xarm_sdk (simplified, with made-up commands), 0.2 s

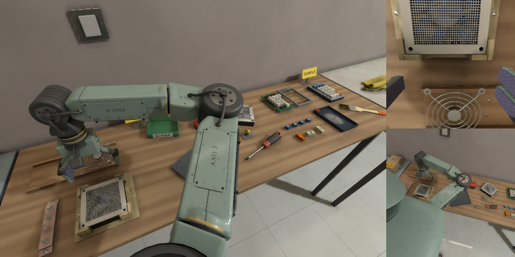R 628 150 64, -1 1 -100, -5 100 1, 120. Base. Head -20 44. Camera 233 -28 544, 68 -25 -70, -34 -94 0
arm.set_servo_cartesian([627.8, 149.5, 64.3, 179.3, -0.7, -177.3])
arm.set_gripper_position(850)
base.move(0.0, 0.0, 0.0)
head.move(-20.0, 44.0)

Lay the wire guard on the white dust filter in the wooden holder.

arm.set_servo_cartesian([677.4, 157.1, 64.3, 179.4, -0.1, -177.3])
base.move(-0.3, 0.1, 0.0)
